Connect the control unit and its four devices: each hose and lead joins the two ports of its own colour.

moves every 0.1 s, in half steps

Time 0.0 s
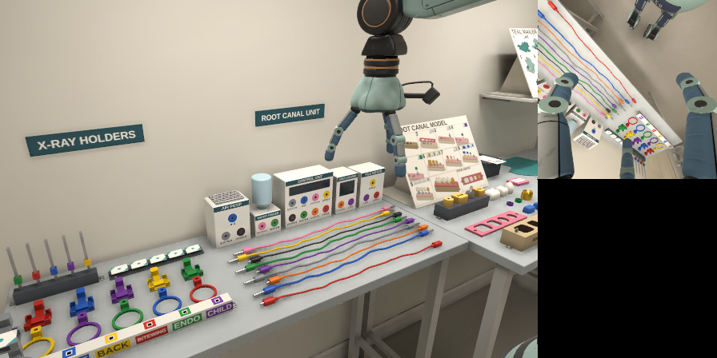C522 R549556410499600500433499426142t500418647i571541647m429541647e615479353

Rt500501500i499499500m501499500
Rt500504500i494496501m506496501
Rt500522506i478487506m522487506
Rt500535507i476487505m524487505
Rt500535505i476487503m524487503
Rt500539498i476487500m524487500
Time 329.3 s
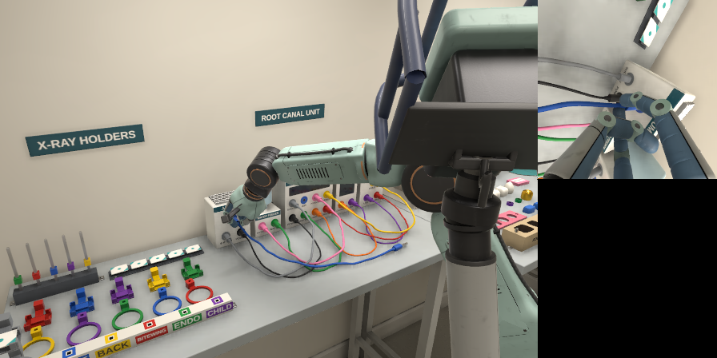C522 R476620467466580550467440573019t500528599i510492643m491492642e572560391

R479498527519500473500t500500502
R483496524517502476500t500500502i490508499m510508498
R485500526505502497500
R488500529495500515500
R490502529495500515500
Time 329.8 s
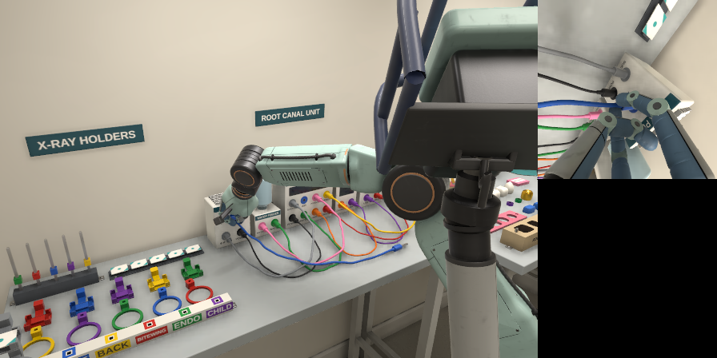C522 R474619470474580554461440570026t500528602i509485640m490485639e565564393

R489502525500500508500t500499497
hold
Rt500500499m507511502
Rm507510502
Ri495510502
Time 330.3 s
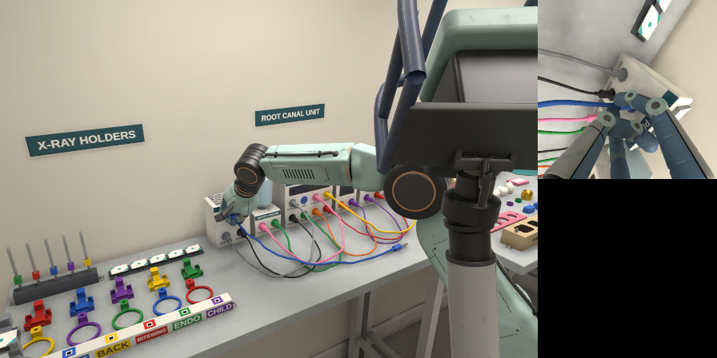C522 R474619471472580553462440571029t500528600i508483639m489483638e566564393

Rt500500501i495511503
R498504509
R505504495
R506504492t500500498
Ri492506500m508506500
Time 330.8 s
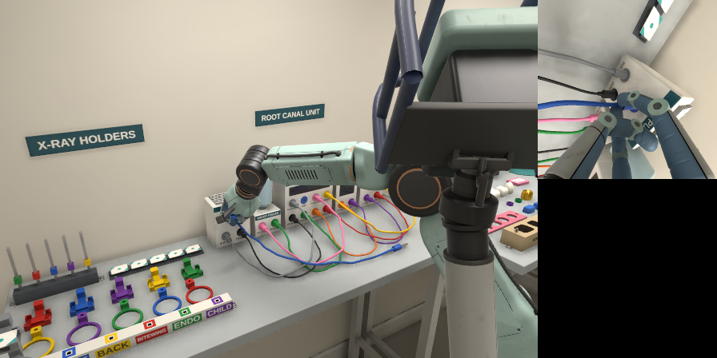C522 R475619470472580553463439570024t500528601i509487641m490488641e568562392

Ri491504498m509502497
hold
Ri499504502m501503502
R499500504t500500501i506503500m494503500
hold
Rt500500502i506504500m494504500
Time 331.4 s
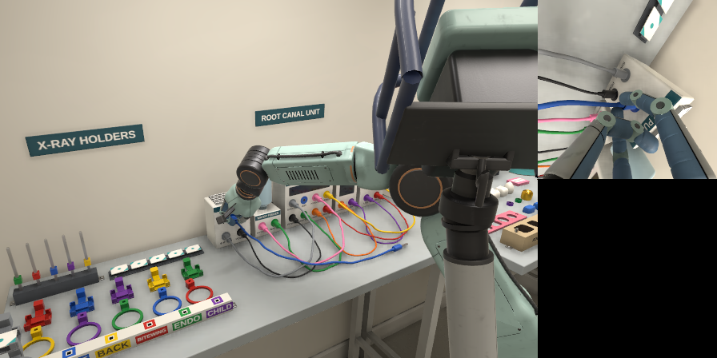C522 R475620470471579554463439570024t500528599i513490642m487490641e568562392

Rt500500502i505504500m494504501
Ri507505501m492505502
R500500500t500500498i507510504m494509504
Ri503512505m498512504
Ri499511503m501511503
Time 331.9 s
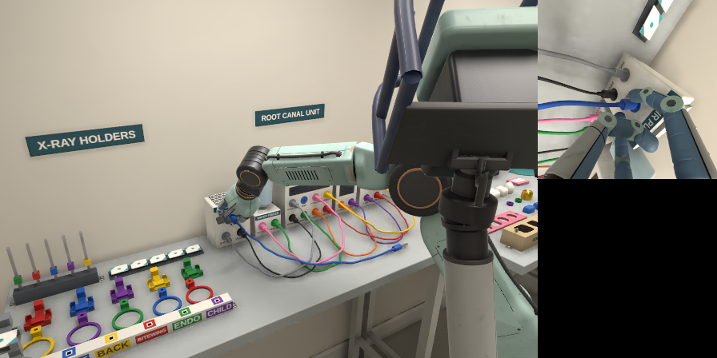C522 R475620470471579554463439570031t500528599i521501645m479501645e568562392

Ri498508501m502508501
Ri498505500m502505500
Rt500500501m501503500
Ri500502500
Rt500500502
R509490494500502500500t500500502
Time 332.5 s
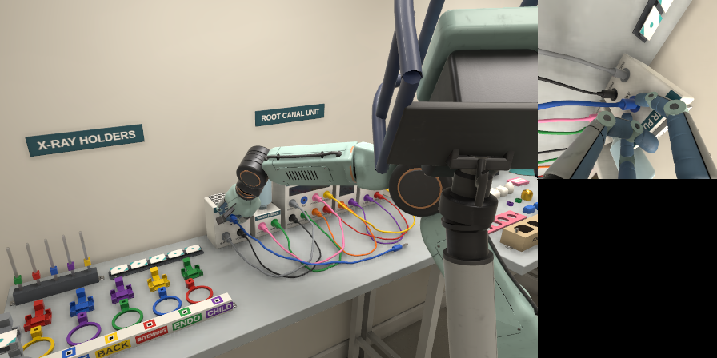C522 R475620470471579554463439570031t500528600i518510646m482510646e568562392

R522478487500504500500t500500502
R543472482500516500500
R566476483500530500500
R585482485500540500500
R597490486500544500500
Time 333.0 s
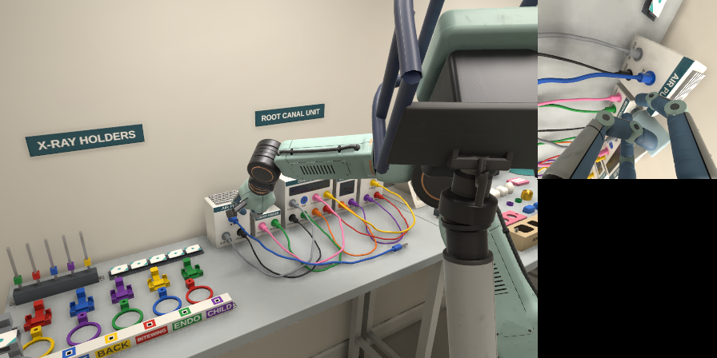C522 R489614466482579559478439576031t500528602i519510646m481510646e576556387

R604498489500546500500
R607502492498546498500
R610504496498548498500
R610508496500548498500
R608510496500546498500
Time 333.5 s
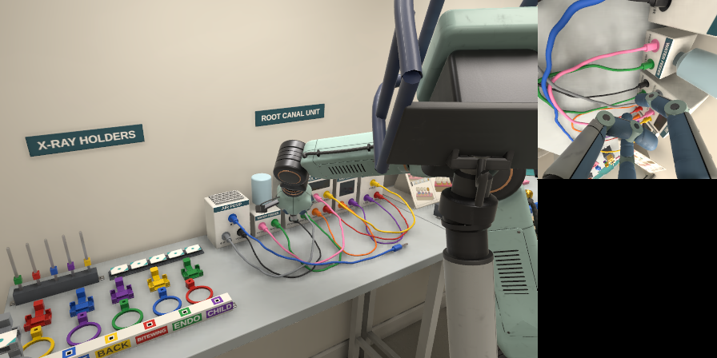C522 R519614463508579560512439578031t500528602i519510646m481510646e588551382

R606512499500546500500
R609514500498546500500
R609516500498546498500
R609518500500546498500
R609520502500548500500
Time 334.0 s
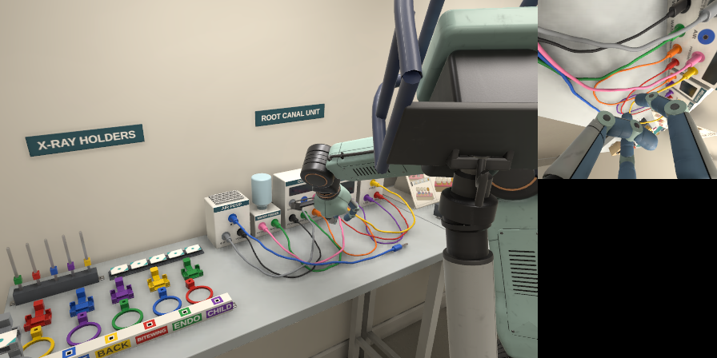C522 R549618463532580551543440567031t500528602i519510646m481510646e596549378

R609522502498548500500
R607524503498546498500
R599526504500544498500
R587528505500540500500
R568528503500530500500
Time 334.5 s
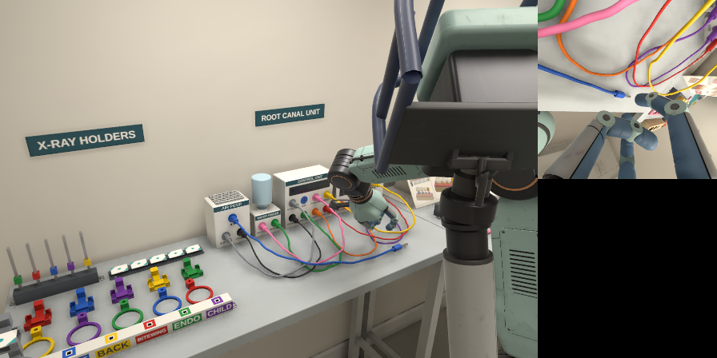C522 R577625463549580534567440544031t500528602i519510646m481510646e598548376

R549526501500520498500
R531522501500512498500
R515516501
R506510501
hold
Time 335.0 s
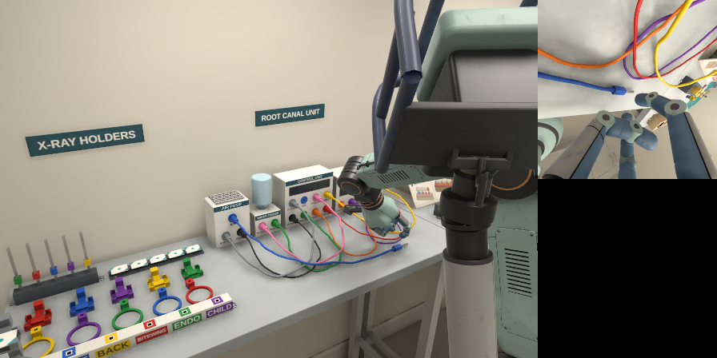C522 R585630463553580528571440537031t500528602i519510646m481510646e597548377

R500502500
hold
hold
R500518498500496500500
R498536498500492500500
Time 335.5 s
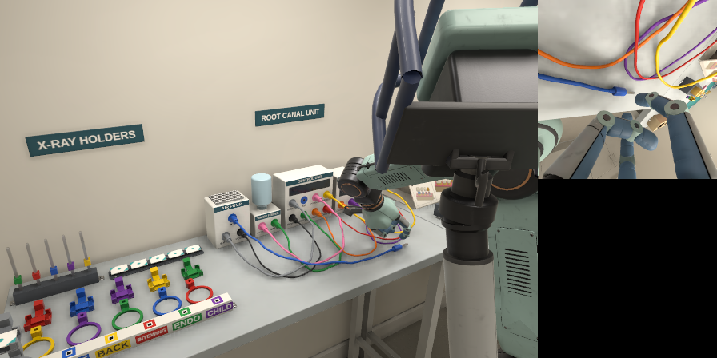C522 R585631463553580529571440538031t500528602i519510646m481510646e597549377

R498540498
R500536500
R500530500
R500520500
R500510500
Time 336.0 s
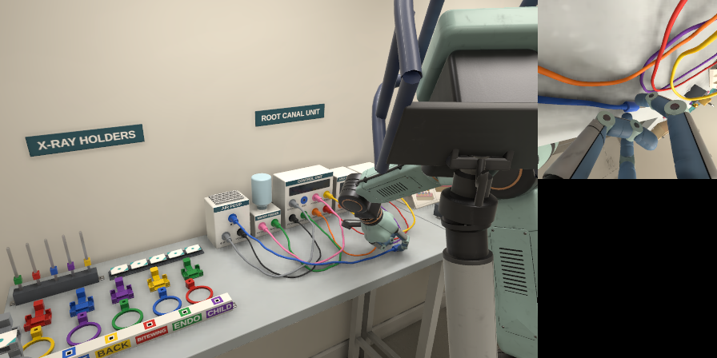C522 R585640463552580530569440540031t500528602i519510646m481510646e595549379

R500504500
hold
hold
hold
hold
Ri486493497m515492496
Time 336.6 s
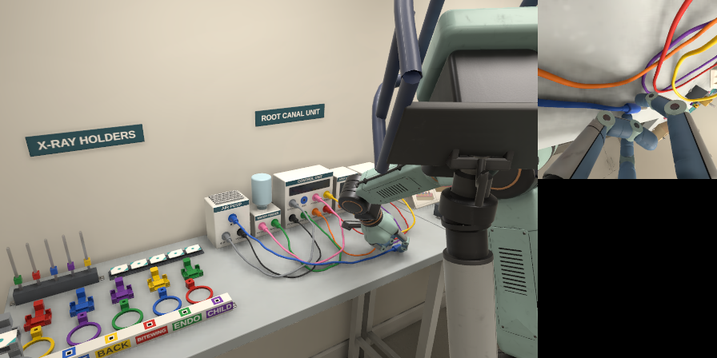C522 R585641463552580530569440540030t500528602i518510646m482510646e595549380

Ri484491495m516492495
Ri484491494m516492494
Ri482491490m518491491
Ri481492489m518493490
hold
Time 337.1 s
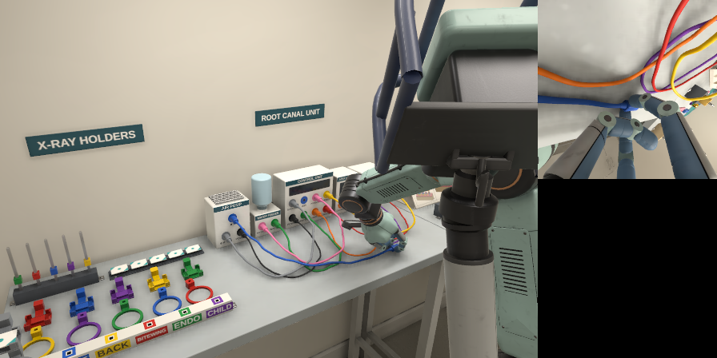C522 R585640463552580530569440540020t500528602i513504645m488503645e595549379

Ri482495490
Rm518496491
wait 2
R500494500
R498480500
R492460502500496500500
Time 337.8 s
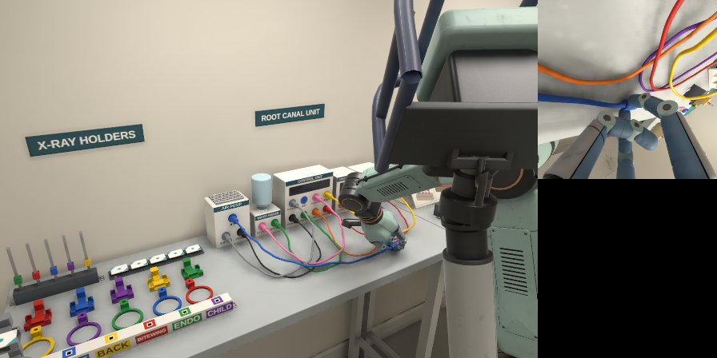C522 R585639463552580530569440540019t500528602i513502645m489502645e596549379

R484446503500492500500
R473440508498478500500
R464440512498462500500
R454446514500452500500
R449452518500446500500
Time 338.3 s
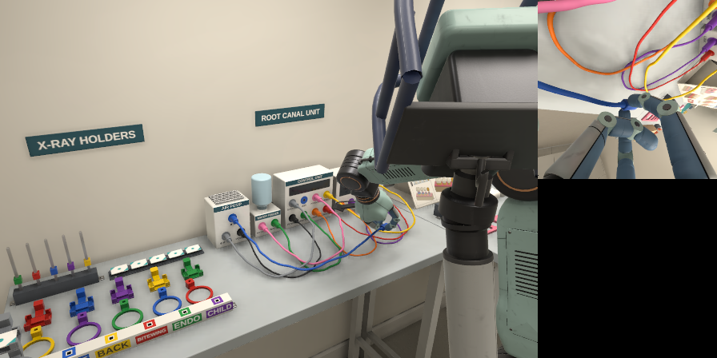C522 R578625465544580540559441554019t500528602i513502645m489501645e600547373

R445460520500442500500
R446466522500440500500
R446472522498440500500
R446476524498440500500
R446482526500442500500
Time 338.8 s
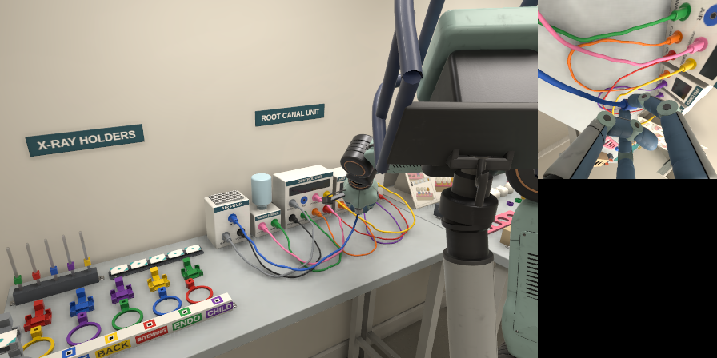C522 R560614472514581557518441579019t500528602i513502645m489501645e604546368

R445484529500442500500
R443486531498440500500
R444490533498440500500
R446494535498444500500
R452498533500454500500
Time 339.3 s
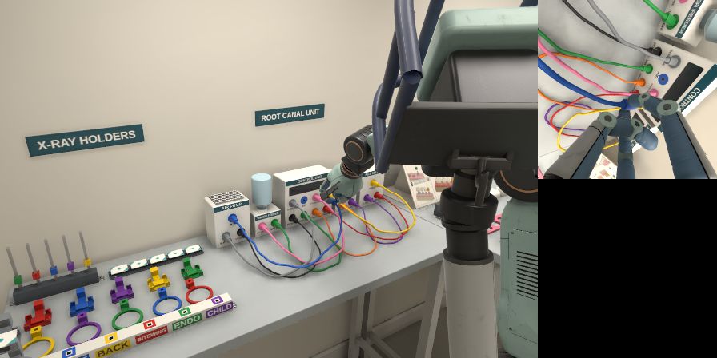C522 R545611481483581556475442577019t500528602i513502645m489501645e600547372

R462504531500466502500
R471508527500478500500
R480508521500488500500
R489508513
R495506507
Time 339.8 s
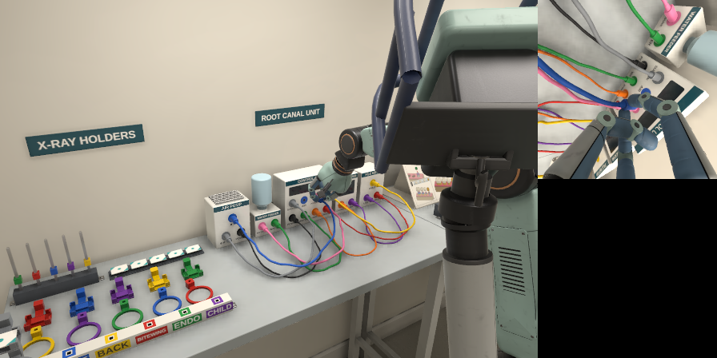C522 R537612488473581552462442572019t500528602i513502645m489501645e596549379

hold
hold
hold
R495512505500500502500
R488526511502498502500
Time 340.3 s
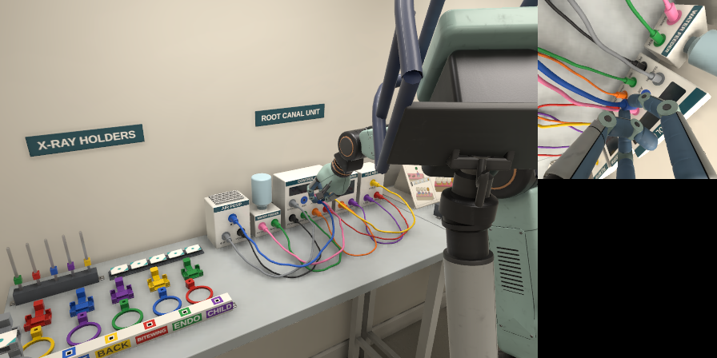C522 R536614489472581552462441571019t500528602i513502645m489501645e595549380

R485532514502498502500
R487526513502498502500
R490516512502498502500
R494508508
R497504505
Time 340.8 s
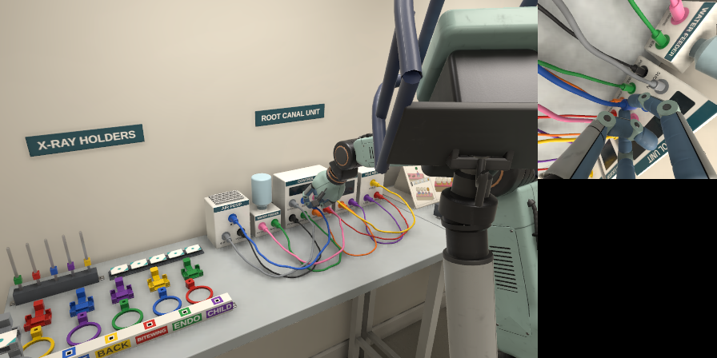C522 R534619492470579553462439570019t500528602i513502645m489501645e593551384

R498502502
hold
hold
R500500502
R499498504
R497498507
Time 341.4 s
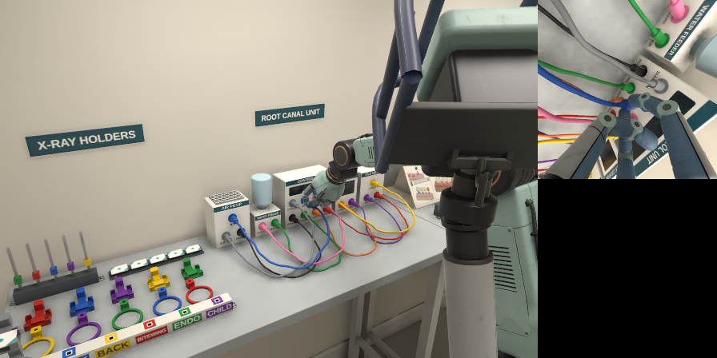C522 R533619493470579553462439570019t500528602i513502645m489501645e593551384

R495500507
R496500509
R494500510
R494500512
R494502512
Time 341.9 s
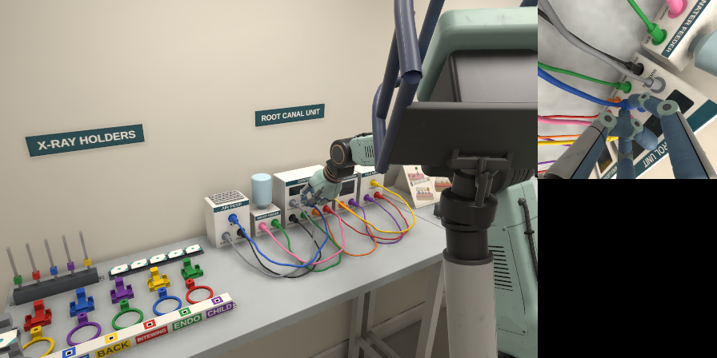C522 R532620496470580553462439570019t500528602i513501645m489501645e592552387

R496500509
hold
hold
hold
R495500507
R492498512
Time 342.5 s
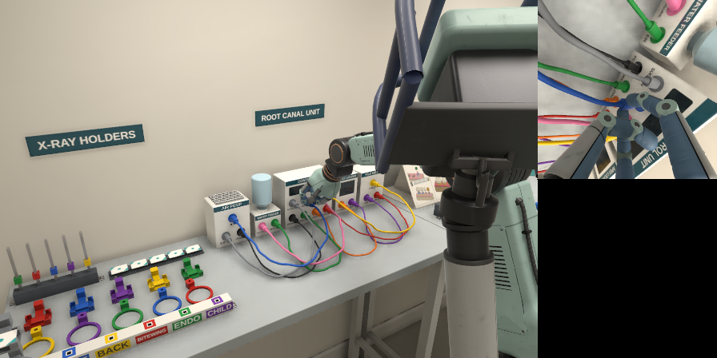C522 R531619497470580553462439570019t500528602i513499644m489498644e591553388

R489500517
R489502517
R491502514
hold
R500502502
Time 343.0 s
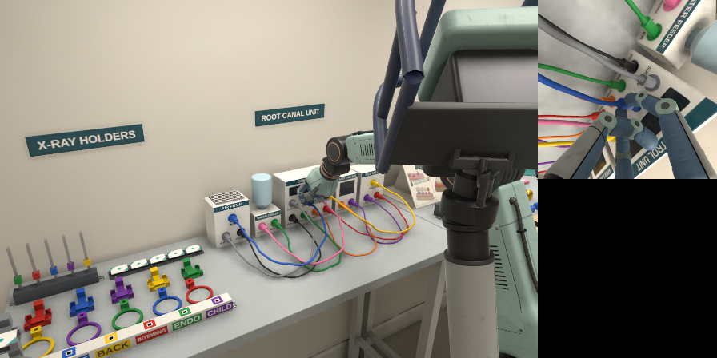C522 R530619498470580553462439570019t500528602i513497643m489496643e590554390

R502502498
R502502498
hold
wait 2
Ri509506499m491506499
hold
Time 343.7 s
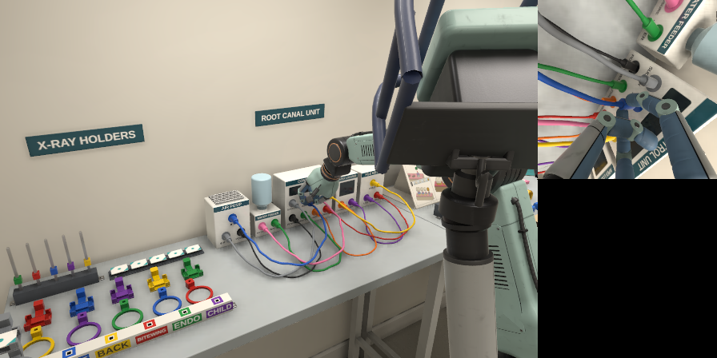C522 R531619498470579553462439570020t500528602i514499644m488499643e590553389

Ri510505498m490505498
Ri508506501m490507501
Rt500500499i501505503m497506503
Ri497505504m502505504
Ri495503503m504503503
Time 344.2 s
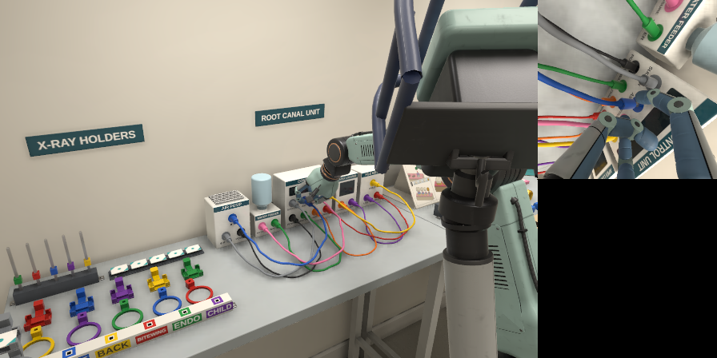C522 R530619498470579553462439570035t500528601i522509645m478509645e590553389

hold
Rt500500501m502501501
hold
hold
R503502493m501500500
R507504486502502500500
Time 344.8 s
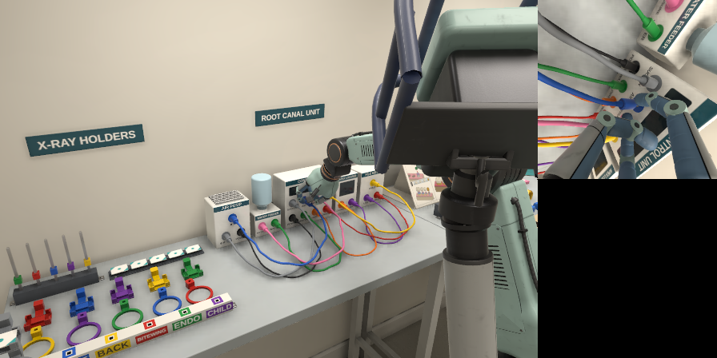C522 R531620498470579553462439570031t500528602i519510647m481510647e590553389

R510506479
R513508475500502500500
R510506481
R504504489
R501502496
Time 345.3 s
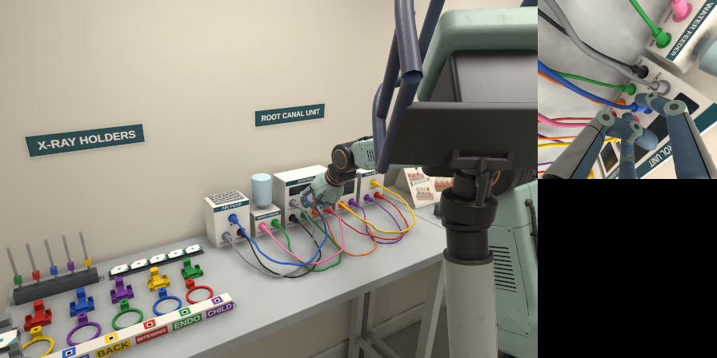C522 R533621493471579554463439570031t500528602i519510647m482510647e593551385

hold
hold
hold
Ri493496499m508496499
hold
Ri492496499m508496498
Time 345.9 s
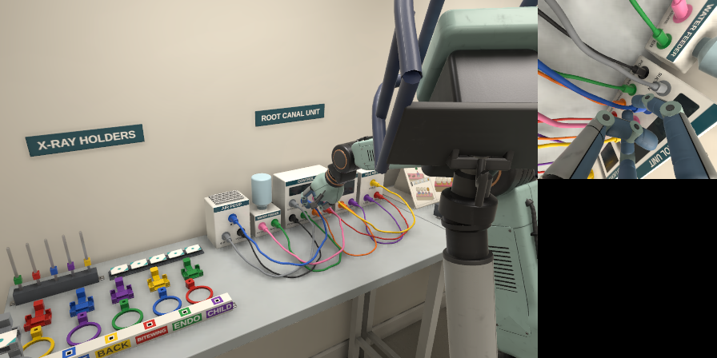C522 R533621492471579554463439570022t500528602i513507646m488507646e593551384

Ri492496498m509495497
Ri492496497m509495497
Ri491496497m508495497
Ri490496497m509495496
hold
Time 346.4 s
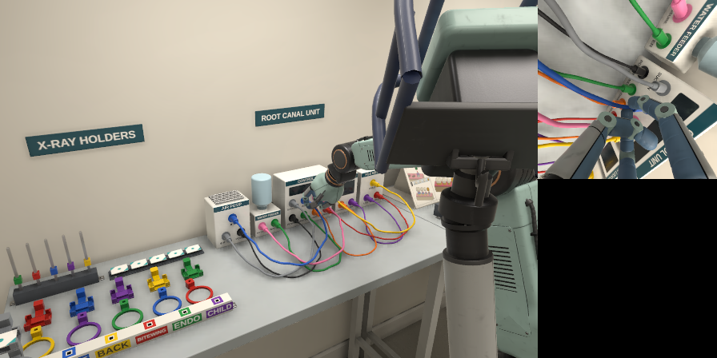C522 R533621493471579554463439570016t500528602i510504646m491504646e593551385

Rt500500497m510496495
Ri491498496
hold
hold
R500498502
R499496504502500502500
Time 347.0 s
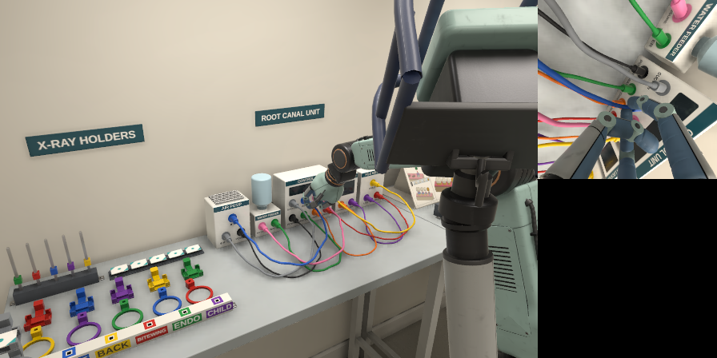C522 R533621493471579554463439570016t500528599i509503646m491503646e593551385

R495496507
R492496512
R491496516
R490496519498500502500
R490500521493500514500
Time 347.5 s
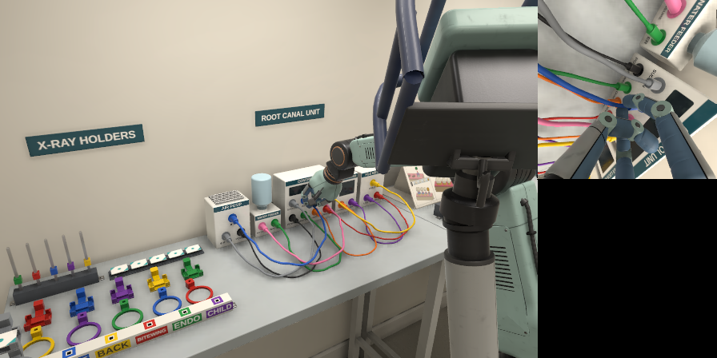C522 R532620495470579554463438570016t500528599i509496644m491496644e592552386

R489500525488500521500
R488498527497500505500t500499499i492508499m510507498
R484498528513500483500t500499500i491509500m510508499
R479498527519502473500
R478498531517502476500t500500501i493510501
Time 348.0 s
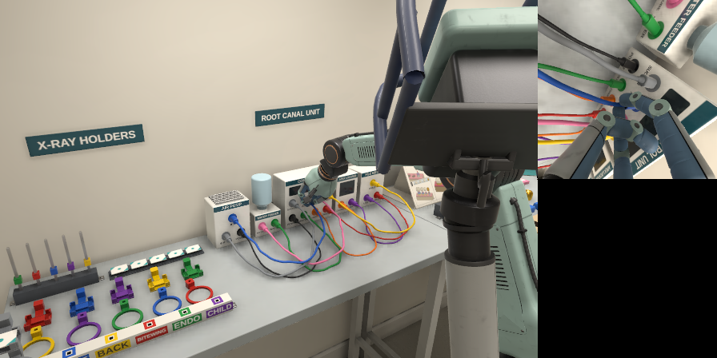C522 R529619499476579556460439569021t500527599i509489642m491490642e589554390

R484502528505500495500t500501501i493507499m511509498
R486502528495500515500t500501502i493510501m510512500
R488502527495500515500
R489502523500500508500
hold
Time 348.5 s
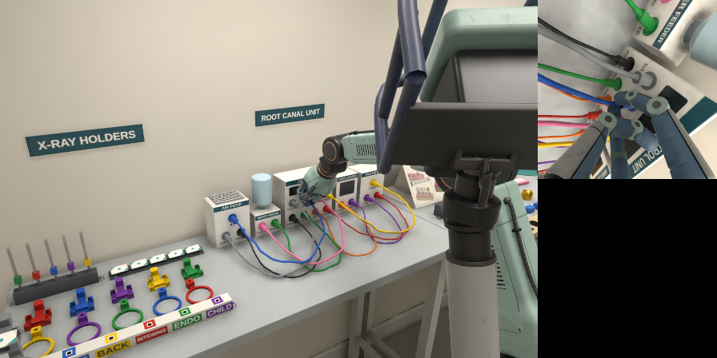C522 R529619501472580554463439570028t500528601i510483639m492484638e588555393

hold
R495504505
R503504493
R501502494
hold
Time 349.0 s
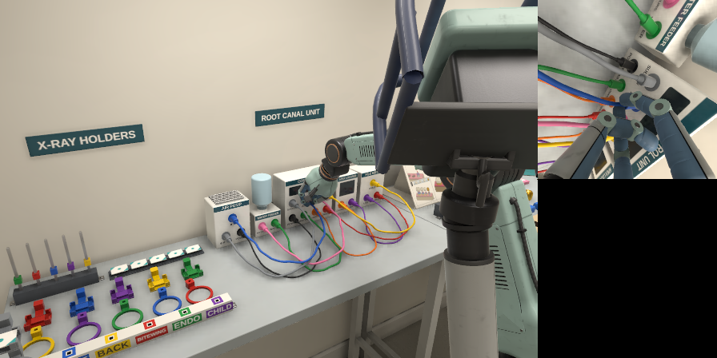C522 R530619499472579554463439570020t500528601i510491643m492491642e590554390

hold
R495500507i493508500
Rt500500501i508504502m494505502
Ri506503500m494503500
Rt500499498i506503500
Ri506504500m495504500
Ri508505501m495505500
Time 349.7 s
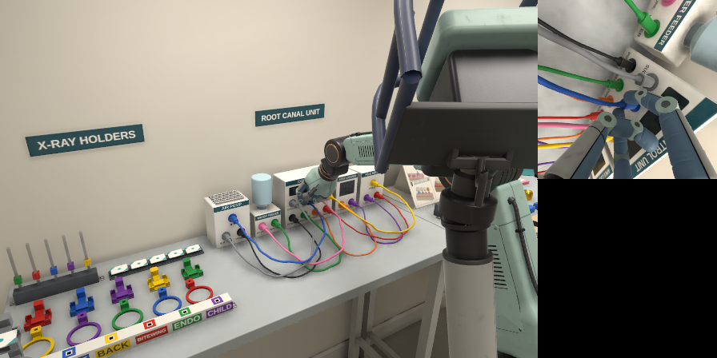C522 R529619500471579555463438570025t500527600i517494643m486494642e589554390

Rt500500499i508505502m494506501
Ri503507503m493509504
Ri498509502m497510504
Rt500500501i496509502m500509503
Rt500501502i497507501m502506502
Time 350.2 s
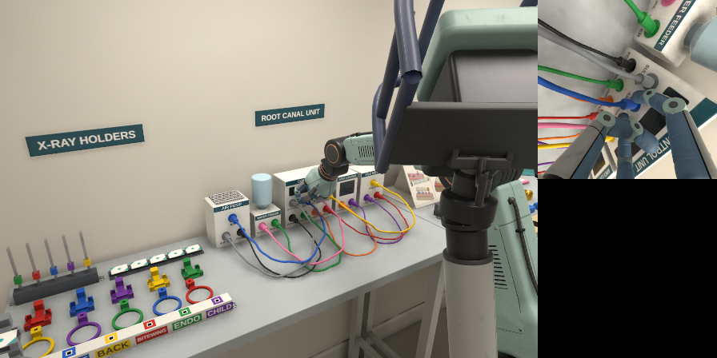C522 R529619500471579555463438570031t500527599i521504646m479505645e590554390

Rm502504501
Rt500501502i499502500
hold
R502498498t500500501
R506484490
R512468481502500502500
